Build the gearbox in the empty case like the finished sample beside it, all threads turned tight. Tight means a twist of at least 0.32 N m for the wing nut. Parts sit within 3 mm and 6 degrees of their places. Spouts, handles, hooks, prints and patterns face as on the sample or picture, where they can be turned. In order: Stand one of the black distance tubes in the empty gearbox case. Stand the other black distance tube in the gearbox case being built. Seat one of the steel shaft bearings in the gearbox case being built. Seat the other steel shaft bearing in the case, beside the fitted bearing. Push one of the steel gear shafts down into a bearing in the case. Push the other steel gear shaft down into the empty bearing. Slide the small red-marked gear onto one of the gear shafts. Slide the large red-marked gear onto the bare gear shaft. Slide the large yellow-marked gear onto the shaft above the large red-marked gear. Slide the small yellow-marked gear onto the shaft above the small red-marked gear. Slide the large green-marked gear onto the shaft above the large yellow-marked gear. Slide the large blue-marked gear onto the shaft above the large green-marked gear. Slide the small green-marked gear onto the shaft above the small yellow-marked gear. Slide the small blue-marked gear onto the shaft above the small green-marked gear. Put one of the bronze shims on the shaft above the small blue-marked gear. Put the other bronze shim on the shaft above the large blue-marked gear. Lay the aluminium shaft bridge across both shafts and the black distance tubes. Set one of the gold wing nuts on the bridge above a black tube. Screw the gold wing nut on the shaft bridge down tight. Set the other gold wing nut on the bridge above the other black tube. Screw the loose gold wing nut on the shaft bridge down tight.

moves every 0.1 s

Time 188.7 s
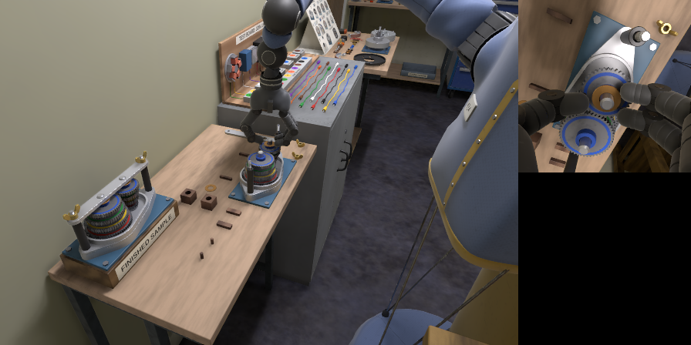C535 R508635482499600500600501494033t500471658i515526660m485526660e559507567

hold
R501493498
R501487498e506493501
R500482499e508490501
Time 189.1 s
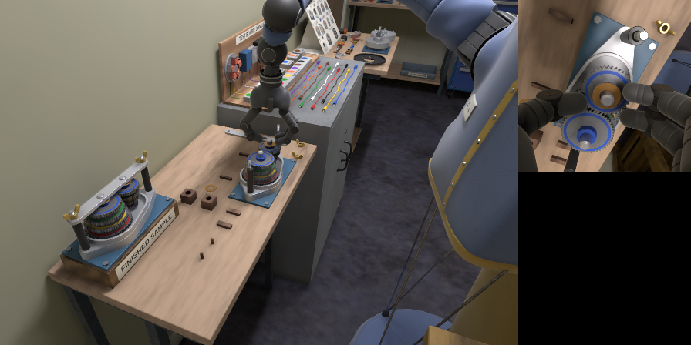C535 R508633482498600500600502494035t500470658i515528660m485528660e560505567

R498480498500501500500t500501500e506491500
R489484493500503500500e497494494
R478490489500505500500e487497486
R465497484500508500500e478501480
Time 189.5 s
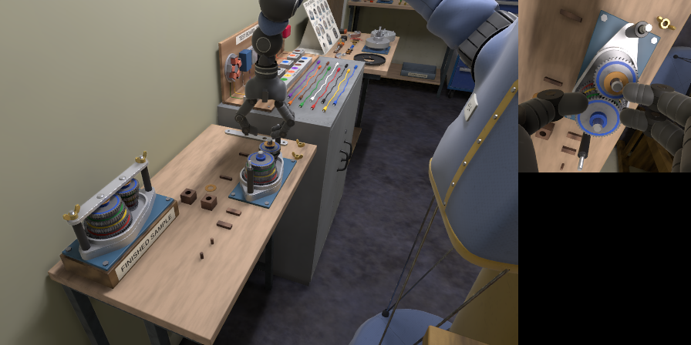C535 R503627479499600500600501490035t500471658i515528660m485528660e558501563

R456501480500510500500
R453508478500511500500
R453513478500511500500
R455520479500511500500e465517470
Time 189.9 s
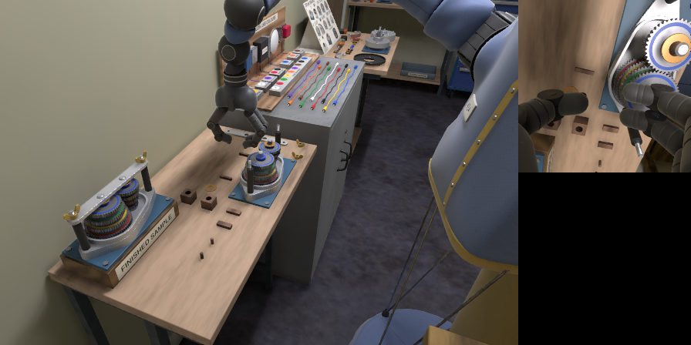C535 R483630471500600500597500475035t500471658i515528660m485528660e544505551

R458526481500510501500
R464535483500509501500
R471541486500507501500
R482541491500504502500e479530487
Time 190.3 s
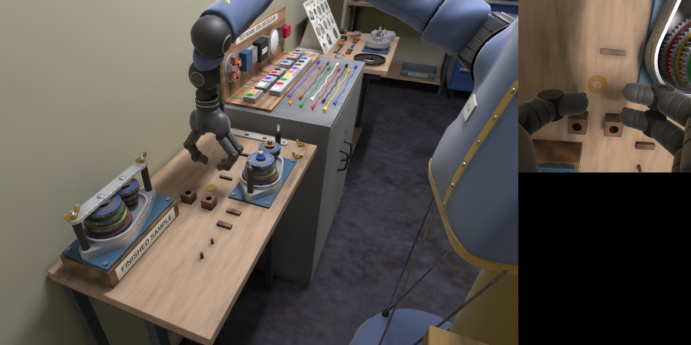C535 R467644464501600500593499462035t500471658i515528660m485528660e531515539

R492536495500502502500e487524494
R499525498
R501515499
R501506499
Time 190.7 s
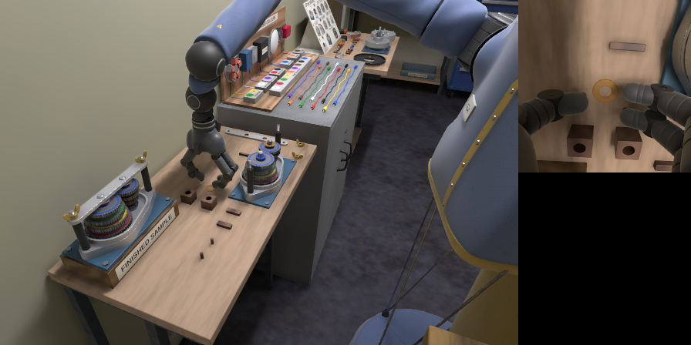C535 R464656463500600500592500460035t500471658i515528660m485528660e527522537

hold
hold
hold
R501503499
R501507499
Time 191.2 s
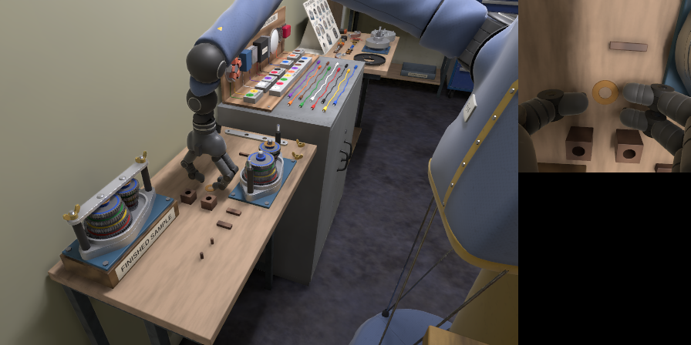C535 R464658463500600500592500461035t500471658i515528660m485528660e526523538

R501509499
R501508499t500504500i500496500m500496500
R501506499i500495500
R501503499t500504500i500495500m500496500
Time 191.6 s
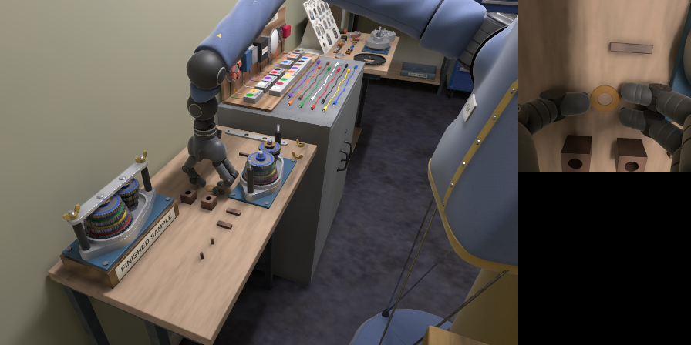C535 R464662463500600500592500461029t500474658i515525660m485525660e526526538

Rt500503500i500495500m500496500
Ri500496500m500496500
Rt500502500i500496500m500496500
Rt500503500i500496500m500496500
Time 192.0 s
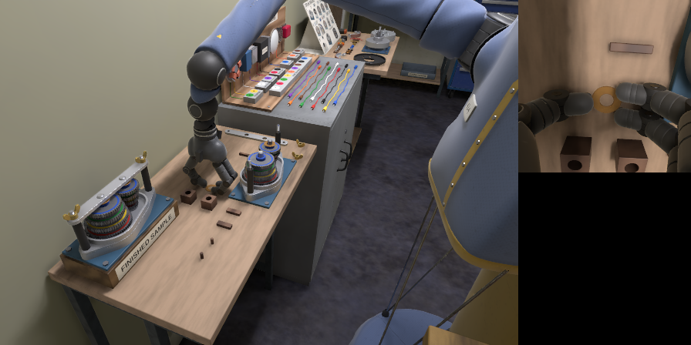C535 R464662463500600500592500461021t500477658i515520659m485521659e526526538

Ri500496501m500496501
Rt500499500i500500501m500501500
Rt500501499i500499499m500499499
Rt500502498
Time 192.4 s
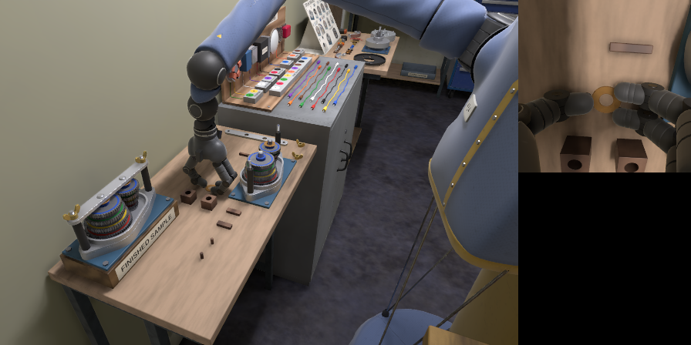C535 R464662463500600500592500461020t500477659i515519660m485520660e526526538

Rt500503498i500497499m500497499
R501498499t500503499
R501496499
R501492499
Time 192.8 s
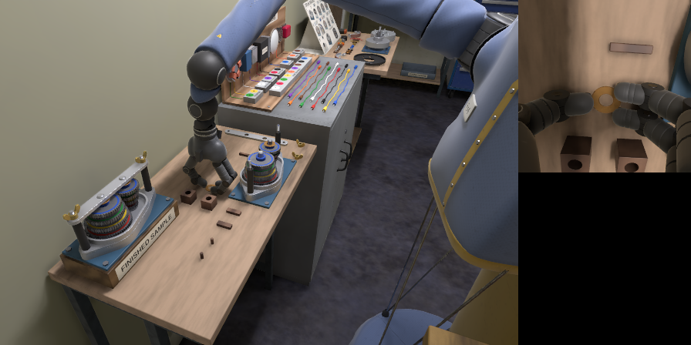C535 R464661463500600500592500461020t500477659i515519660m485519660e526526538

R501488499i500498499
R501482498
R502476498e504486499
R505467499
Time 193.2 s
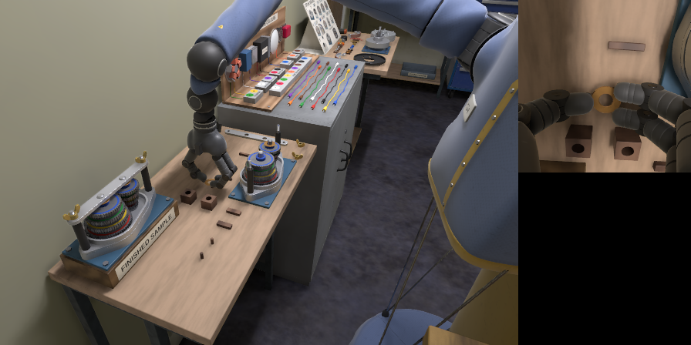C535 R465655463499600500592500461020t500477659i515519660m485519660e527521538

R511459500
R521455501
R531456501e521473513
R539461502501500500500
